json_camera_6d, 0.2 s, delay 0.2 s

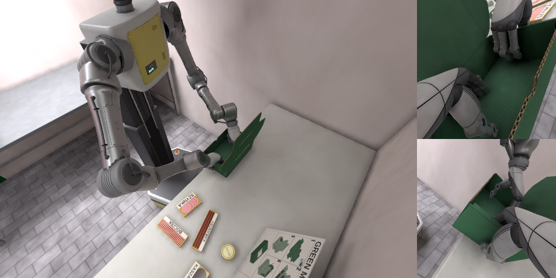R 30 159 1034, 13 68 72, 67 -60 45, 14, tips 18 47 130, 24 77 135, 6 78 134, -12 79 130. L 144 57 1120, 5 64 76, -34 -71 62, 70, tips 11 -7 133, 25 -93 136, 7 -93 135, -12 -94 132. Base. Camera 1723, -5 -64 -77
{"right": {"position": [0.030, 0.159, 1.034], "rotation": [-0.735, -0.420, 0.533, 0.666, -0.596, 0.449], "gripper": 0.014, "thumb": [0.018, 0.047, 0.130], "index": [0.024, 0.077, 0.135], "middle": [0.006, 0.078, 0.134], "ring": [-0.012, 0.079, 0.130]}, "left": {"position": [0.144, 0.057, 1.120], "rotation": [-0.939, 0.291, -0.185, -0.341, -0.708, 0.619], "gripper": 0.070, "thumb": [0.011, -0.007, 0.133], "index": [0.025, -0.093, 0.136], "middle": [0.007, -0.093, 0.135], "ring": [-0.012, -0.094, 0.132]}, "base": [0.000, 0.000, 0.000]}

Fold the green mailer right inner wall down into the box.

{"right": {"position": [0.031, 0.158, 1.034], "rotation": [-0.735, -0.420, 0.532, 0.666, -0.596, 0.449], "gripper": 0.000, "thumb": [0.020, 0.069, 0.120], "index": [0.023, 0.061, 0.130], "middle": [0.006, 0.071, 0.133], "ring": [-0.012, 0.074, 0.131]}, "left": {"position": [0.144, 0.059, 1.127], "rotation": [-0.938, 0.292, -0.185, -0.343, -0.714, 0.610], "gripper": 0.068, "thumb": [0.011, -0.009, 0.134], "index": [0.025, -0.093, 0.136], "middle": [0.007, -0.093, 0.135], "ring": [-0.011, -0.094, 0.131]}, "base": [0.000, 0.000, 0.000]}
